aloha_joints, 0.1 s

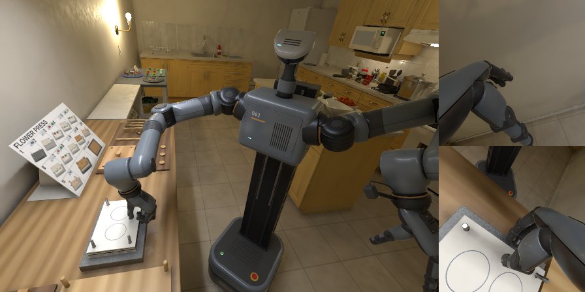R joints 56 56 -55 91 90 -90 -94, 584 -249 936, 30 -28 -91, -66 63 -40, 22, tips 17 27 123, 25 66 125, 6 66 125, -13 40 66. L joints 61 136 -60 130 -97 72 -99, 379 443 1116, -1 0 -100, -50 -87 1, 96, tips 17 13 122, 29 -106 123, 6 -107 125, -18 -107 121. Torso joints 694. Camera 839 223 1548, -72 -45 -53, -57 82 8
[1.063, 2.370, -1.054, 2.271, -1.697, 1.249, -1.725, 1.00, 0.017, 0.013, 0.122, 0.029, -0.106, 0.123, 0.006, -0.107, 0.125, -0.018, -0.107, 0.121, 0.980, 0.982, -0.964, 1.581, 1.571, -1.577, -1.647, 0.23, 0.017, 0.027, 0.123, 0.025, 0.066, 0.125, 0.006, 0.066, 0.125, -0.013, 0.040, 0.066, 0.694]

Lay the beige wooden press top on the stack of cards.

[1.063, 2.370, -1.054, 2.271, -1.697, 1.249, -1.725, 1.00, 0.017, 0.013, 0.122, 0.029, -0.106, 0.123, 0.006, -0.107, 0.125, -0.018, -0.107, 0.121, 0.988, 0.989, -0.957, 1.588, 1.578, -1.589, -1.642, 0.25, 0.017, 0.025, 0.123, 0.025, 0.068, 0.125, 0.006, 0.068, 0.124, -0.013, 0.040, 0.067, 0.694]
